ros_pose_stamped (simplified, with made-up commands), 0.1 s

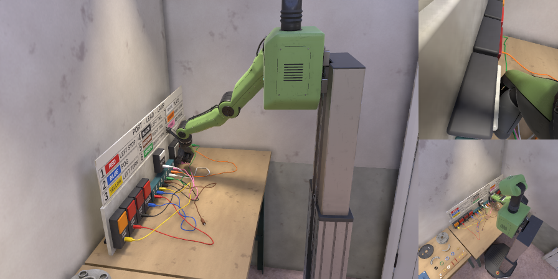R 527 -440 38, 35 24 -90, -33 -87 -36, 0, tips 14 36 105, 19 56 107, 6 45 62, -10 44 56. Base. Camera 146 1217 877, 13 -91 -39, -99 -12 -4
pose: {position: {x: 0.5275, y: -0.4396, z: 0.0385}, orientation: {x: -0.955, y: 0.199, z: -0.151, w: 0.158}}
gripper: {position: 0.0000}
thumb: {thumb_x: 0.0140, thumb_y: 0.0357, thumb_z: 0.1053}
index: {index_x: 0.0189, index_y: 0.0555, index_z: 0.1074}
middle: {middle_x: 0.0063, middle_y: 0.0448, middle_z: 0.0623}
ring: {ring_x: -0.0100, ring_y: 0.0435, ring_z: 0.0558}
base: {forward: 0.0000, left: 0.0000, turn_left: 0.000}

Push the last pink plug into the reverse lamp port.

pose: {position: {x: 0.5278, y: -0.4406, z: 0.0387}, orientation: {x: -0.956, y: 0.199, z: -0.148, w: 0.156}}
gripper: {position: 0.0005}
thumb: {thumb_x: 0.0146, thumb_y: 0.0362, thumb_z: 0.1048}
index: {index_x: 0.0191, index_y: 0.0545, index_z: 0.1070}
middle: {middle_x: 0.0063, middle_y: 0.0448, middle_z: 0.0624}
ring: {ring_x: -0.0100, ring_y: 0.0435, ring_z: 0.0559}
base: {forward: 0.0002, left: 0.0000, turn_left: 0.001}
